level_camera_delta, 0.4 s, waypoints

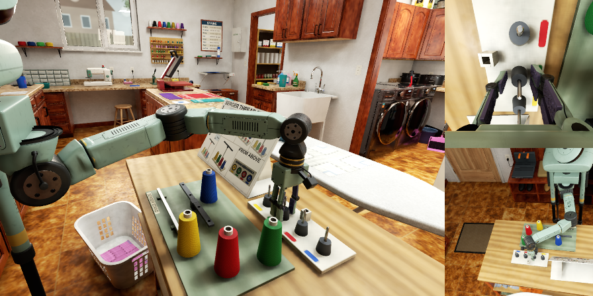R 189 408 579, 0 100 0, -89 0 -46, 44. Base. Camera 448, 1 36 93, 100 -2 0

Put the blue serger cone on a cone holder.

R500485500500500500499 B500500500
